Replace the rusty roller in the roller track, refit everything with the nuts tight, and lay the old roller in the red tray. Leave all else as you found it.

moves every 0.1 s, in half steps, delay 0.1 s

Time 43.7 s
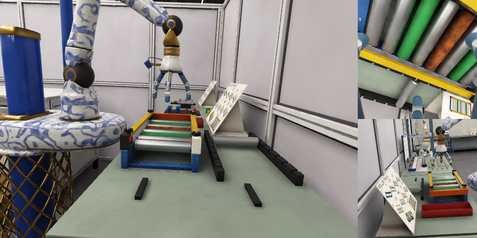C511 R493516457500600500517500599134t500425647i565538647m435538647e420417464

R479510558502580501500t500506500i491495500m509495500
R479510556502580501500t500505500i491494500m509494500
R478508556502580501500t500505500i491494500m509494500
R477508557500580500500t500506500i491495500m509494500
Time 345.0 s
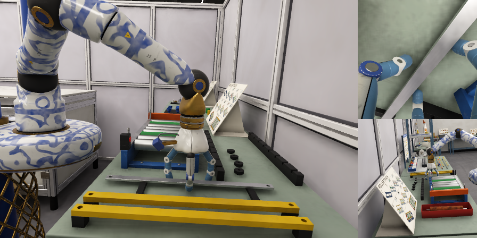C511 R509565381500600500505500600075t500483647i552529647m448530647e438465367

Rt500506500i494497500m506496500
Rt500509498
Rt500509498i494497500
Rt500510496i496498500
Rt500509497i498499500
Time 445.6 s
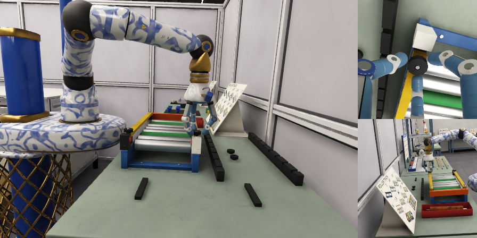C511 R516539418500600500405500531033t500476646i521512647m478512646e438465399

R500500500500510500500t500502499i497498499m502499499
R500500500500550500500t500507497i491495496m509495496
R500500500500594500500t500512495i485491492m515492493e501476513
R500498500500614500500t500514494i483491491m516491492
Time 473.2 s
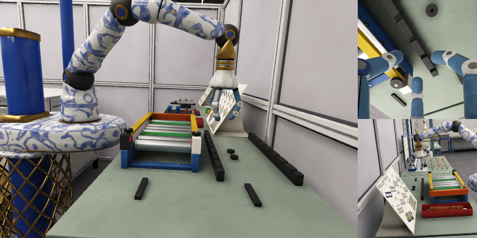C511 R538528429500600500551500414044t500469647i526515647m474515647e458448431

R534502518500416500500
R533500515498418499500
R533500515499418497500
R533500515501418498500e528536500
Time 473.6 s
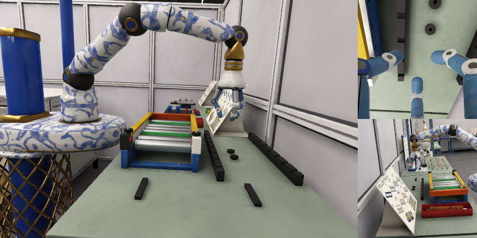C511 R546528432500600500592500461044t500469647i526515647m474515647e464455432

R533504515500420500500e528542505
R529528514498428499500
R523552512498440499500
R514566508501464498500
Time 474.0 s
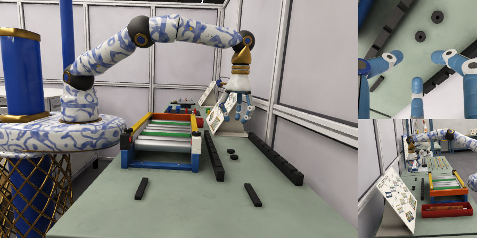C511 R552532435500600500598500518044t500469647i526515647m474515647e471463433

R505574504501488498500
R500576500
R500574500
R500566500
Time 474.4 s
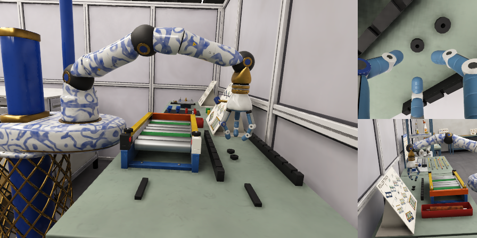C511 R554548436500600500596500528044t500469647i526515647m474515647e473470432

R500554500e506526490
R500532500
hold
hold
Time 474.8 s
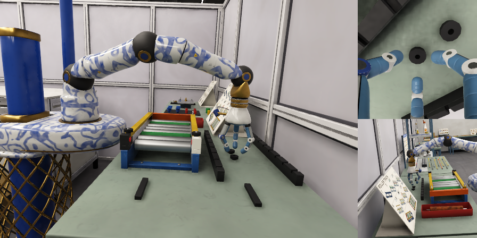C511 R554558436500600500596500528044t500469647i526515647m474515647e475475430

hold
R500512500
R499526502
R499526502
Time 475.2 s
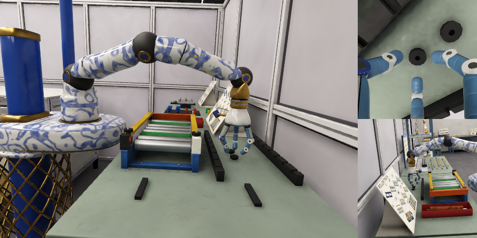C511 R554560436500600500596500528044t500469647i526515647m474515647e475476430

R498518499
R498514499
R500512500
R500508500
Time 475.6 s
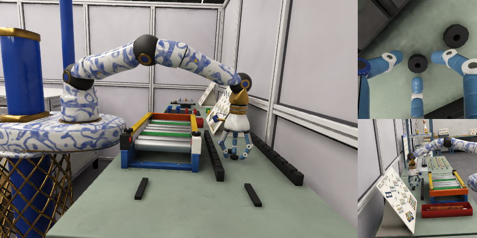C511 R553564436500600500596500528044t500469647i526515647m474515647e476478430

hold
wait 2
Rt500506500i496497500m504498500
R500500500500502500500
Rt500506500i496497500m504498500
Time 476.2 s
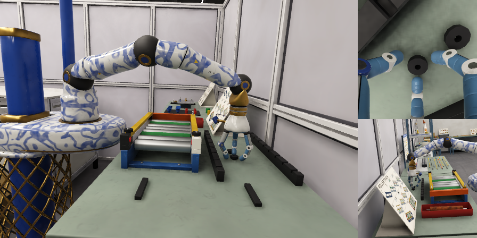C511 R553565436500600500596500528043t500470647i525515647m474515647e476478430

R500500500500502500500t500506500i496497500m504497500
Ri496498500m504497500
R500498500500502500500t500502499i498499499m502499499
Rt500506497i493496497m507496497
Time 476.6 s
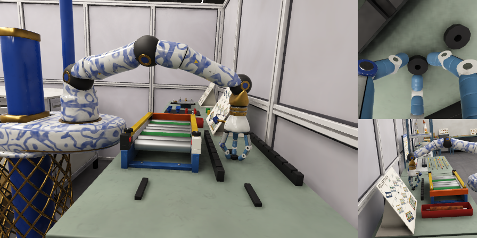C511 R553565436500600500596500527030t500478647i520511647m479511647e476478430

R500500500500502500500t500501500i498499500m502499500
Rt500503499i497498499m504498499
Rt500506498i492496497m508496497
Rt500511495i487493493m513493493
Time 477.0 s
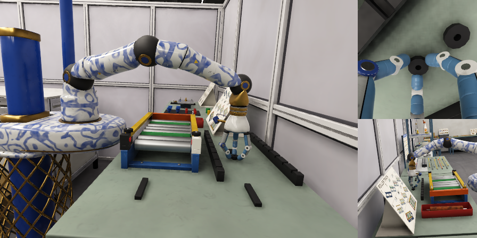C511 R554565436500600500597500525026t500480646i519511646m481510646e476478430

Rt500509496i488493494m512493494
R500494500
R500472500m512493494
R498446499t500509496
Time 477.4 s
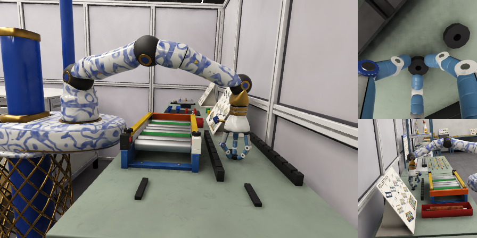C511 R554565436500600500597500525023t500481646i518510645m482510646e476478430

R498418499i488494494
R500400500
R499392502e489464511
R497392507499494502500e490466515
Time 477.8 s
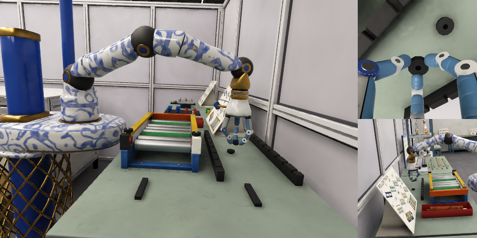C511 R553548436501600500597499525023t500481646i517510645m482510646e473470431

R490406524499472502500e489464517
R482424549500448500500e484462513
R476458564500430500500e483468506
R472488570499420502500e486476503
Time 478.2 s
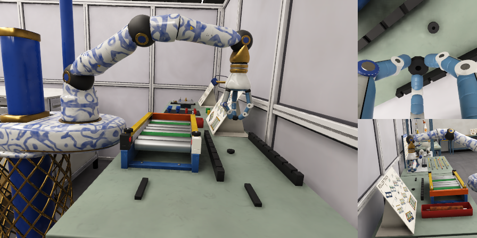C511 R551527442501600500589499545023t500481646i517510645m482510646e470461434

R471502577499416502500e490484503
R471502577500416500500e492488503
R471502577500416500500e495492502
R472504575502416501500
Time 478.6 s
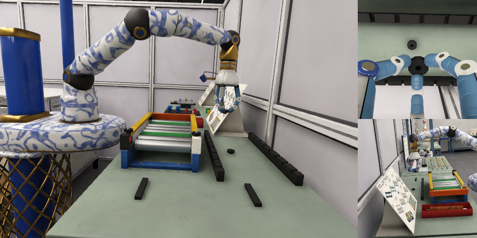C511 R545526458500600500545500589023t500481646i517510645m482510646e467457435

R471504577502416501500
R471502577500416500500
R469502576500416500500
R469504576500416500500e511510511
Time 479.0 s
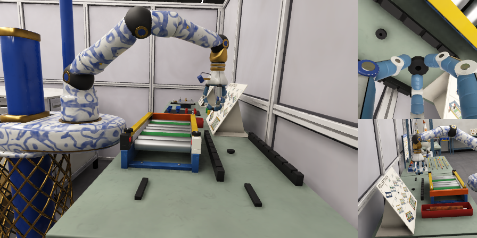C511 R539527475500600500483500598023t500481646i517510645m482510646e468456437

R472504575500416500500e514514512
R471502577500416500500e517514518
R471502577502416501500
R469504576502416501500
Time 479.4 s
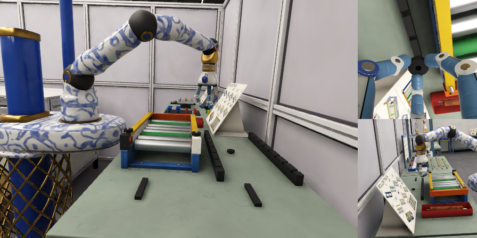C511 R533528492500600499427501568023t500481646i517510645m482510646e471458440

R472504575500418500500
R472502575500418500500
R471502572500418500500e520520532
R472502570501422498500i488495495m513493494e520522532
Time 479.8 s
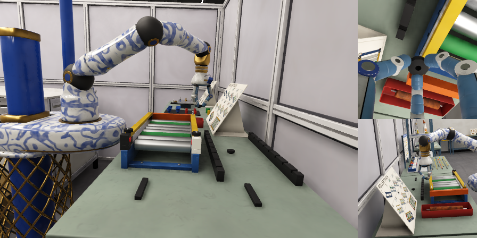C511 R526529509500600500401500510023t500481646i517510645m482510646e474461447

R477504557503438499500
R484502541502454501500
R492500520500476500500
R497500507500492500500
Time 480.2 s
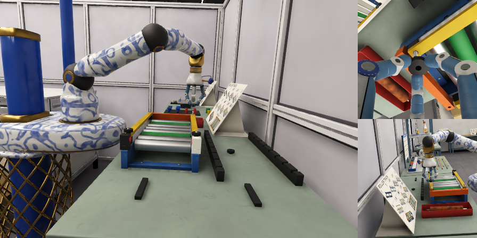C511 R521529522500600500408500462023t500481645i517510646m482510646e478464453

hold
hold
R503508499
R504518500
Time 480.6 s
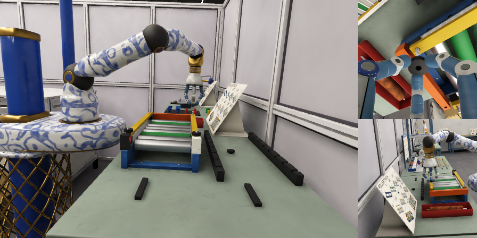C511 R521529523499600500409499458023t500481645i517510646m482510646e478465454

R504522500
R502520501
R500516500
R500512500
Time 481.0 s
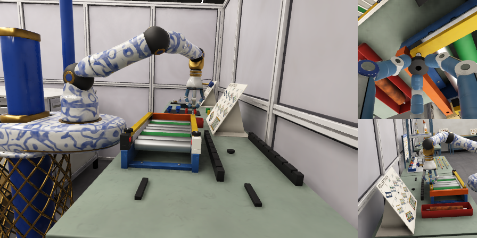C511 R522534523499600500409499459023t500481645i517510646m482510646e479466454

R500512500
R500512500
R500514500
R500514500
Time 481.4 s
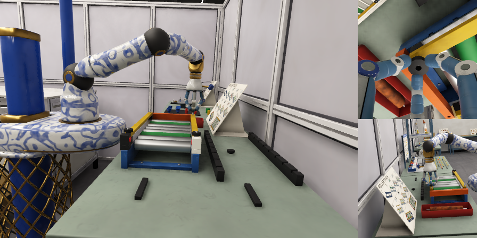C511 R522537523499600500409499459023t500482645i517510646m482510646e479467454

R501510498
hold
hold
R500500500500548500500e497494501
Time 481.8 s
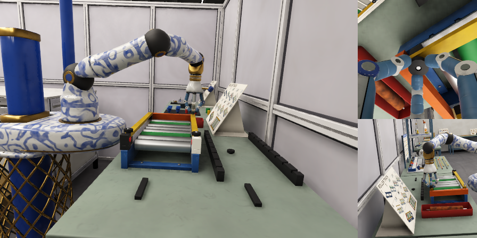C511 R522539523499600500409499459023t500482645i517511645m482510646e480468454

R500500500500598500500
R500498500500616500500t500507497m513493493e490476509
R500500500500616500500
R500500500502616501500
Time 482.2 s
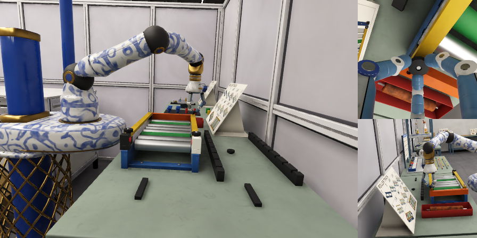C511 R522539522500600500401500516023t500482645i518510646m483511646e478465455

R499498502502616501500e488474513
R499498502499618502500
R499500502499616502500t500508497i486496494m511492494
R501498503502616501500e487476516
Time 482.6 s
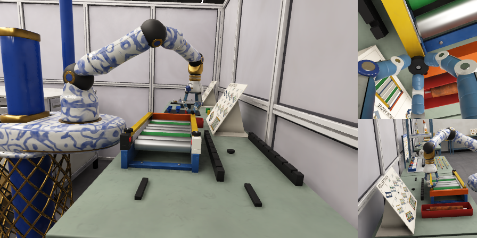C511 R521539522500600500450500587023t500481646i518509646m483511645e476459458

R502498501502614501500
R502500501502616501500t500509496i485498494m510493495
R501498503500618500500e485478520
R501498503500616500500
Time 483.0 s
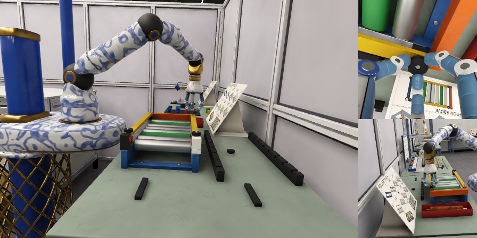C511 R521539522500600500536500593023t500481646i518509646m483510645e472453462

R502500501502616501500i487498495m510493495
R502500501502616501500
R502498501500614500500t500508496i488498495m510494495e487484523
R503498499500616500500
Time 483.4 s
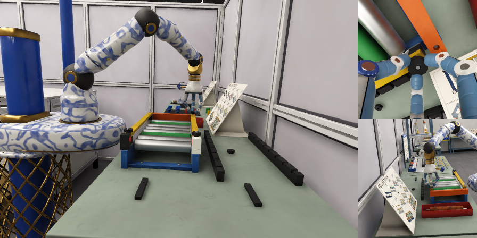C511 R521539522500600500595500531023t500481646i517509646m482509645e468448467

R503500499502618501500
R501498498502616501500t500509497i487498495m511494495
R501498498499618502500t500510496m512494494
R501500498499618502500e488488525
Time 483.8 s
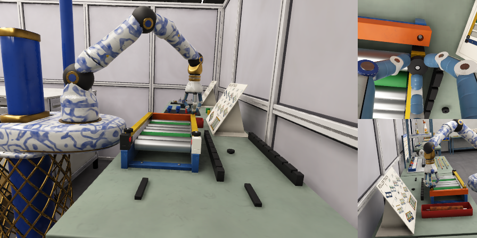C511 R521539522500600501585500447023t500480646i517509646m482509646e465445472

R501498498500616500500i487497494
R499498497500616500500t500509496
R499500497499616502500i488497495m511494495
R499500497499616502500e489494522
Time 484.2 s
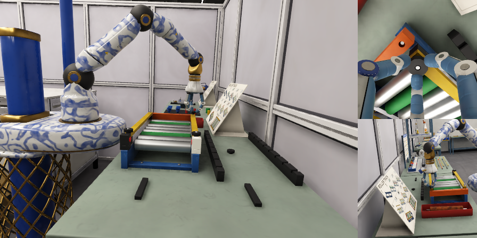C511 R521539523500600500511500401023t500481646i517510646m482509646e462442478

R499498497500606500500
R497498497500566500500
hold
hold
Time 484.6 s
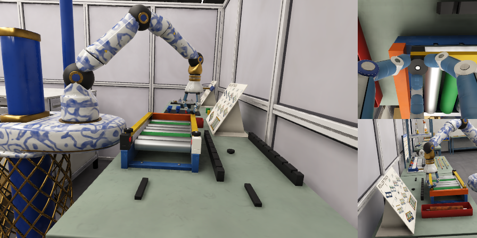C511 R521538522500600501442501419023t500481646i517509645m482509646e459441482

Rt500508497i489498496m511494495
Rt500506498i492498497m508496497
Rt500502499i497499499m503498499
Rt500500499i501500500m500501500
Rt500499500i501501500m499501500
R498500499500488500500t500499500i501502500m498501500
R498500499500446500500t500499500i502502500m498502500
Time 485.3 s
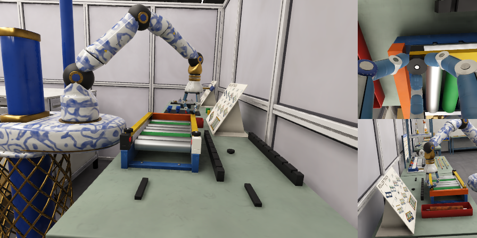C511 R521538522500600500442501419027t500478647i519510646m481510646e459440482

R498500499498404499500t500495499i504503500m496503500
R500500500498388499500t500494499i504503500e515510474
R500500500500384500500t500495500i504502500m497502500
R500500500500384500500t500498501i502502501
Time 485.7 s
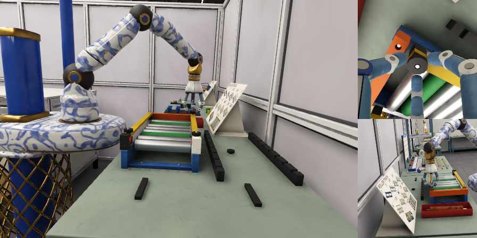C511 R521539522500600500508500400036t500473646i522513646m477512646e461442479

R500500500500382500500
R500500500500382500500m499501500e518514471
R501500498500382500500i501500500
R501500498500384500500
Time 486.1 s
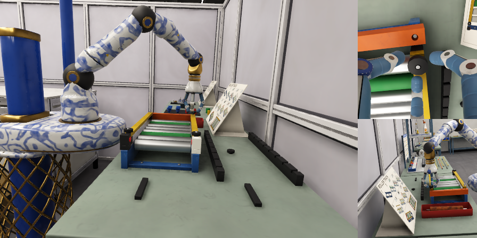C511 R521539522500600500584500445039t500472647i524514647m476513646e465444473

R502500501500384500500
R500500500500384500500e518522471
R500500500501384498500
R500500500500384500500
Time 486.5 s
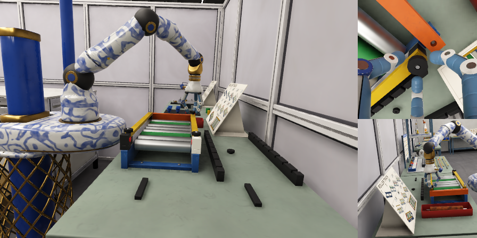C511 R521539522500600500595500530040t500472647i524514647m476514646e468448467

R499500502500382500500
R500500500500384500500e519526475
R500500500501384498500
R500500500501384498500
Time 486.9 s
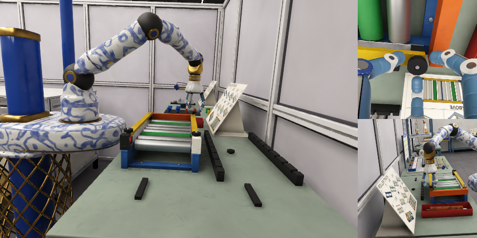C511 R521539522500600500536500593040t500472647i525514647m476514646e472453462

R500500500498384499500e516526483
R500500500498384499500
R500500500501384498500
R498500499501384498500e514530482
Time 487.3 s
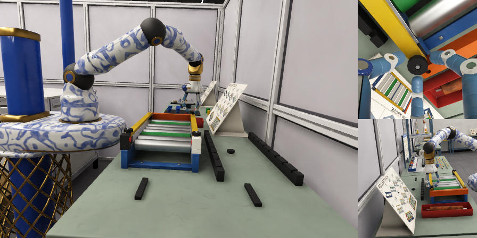C511 R521539522500600500450500587040t500472647i525514647m476514646e475458458

R498500499499382497500
R500502500498382499500
R500500500498384499500e513528490
R500500500501382498500
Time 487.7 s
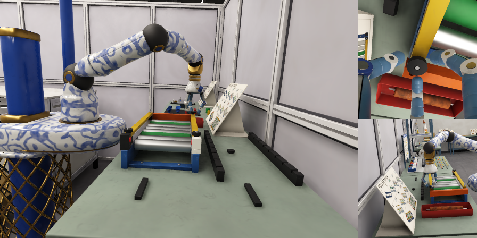C511 R521539523500600500401500515040t500472647i525514647m476514646e478464455

R500500500501392498500
R500500500500434500500
R500500500500476500500
hold
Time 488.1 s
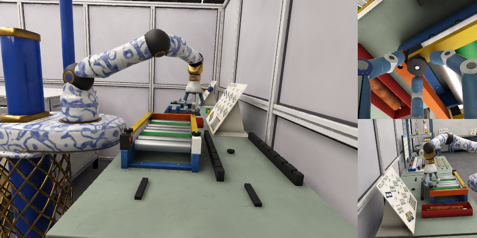C511 R521539522500600500412500453040t500472647i525514647m476514646e480468453

hold
Rt500506500i496498500m504498500
R500500500500502500500
R500500500500504500500t500506500i496498500
Rt500503500i496498500m504498500
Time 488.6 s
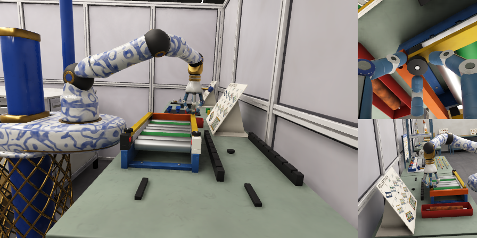C511 R521539523500600500411500454034t500476647i522513647m478513646e480468453

R500500500500502500500t500502499i498499499m501499500
R500498500500510500500t500507497i491495496m508496497e503506499
R500498500500550500500t500501500i499500500m501500500
R498500499500594500500t500505498i494497498m506497498
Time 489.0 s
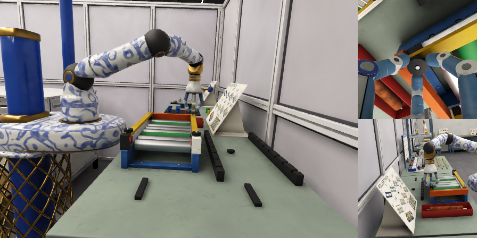C511 R521539523500600500409500458027t500479646i519511646m481511646e480469453

R498498499499612502500t500510496i488494495m511493495e489474511
R500500500501616503500t500516493i481490490m517489490
R500498500499618502500t500514494i484492492m515491492e488474513
R498498499499618502500t500511495i486492493m512492494
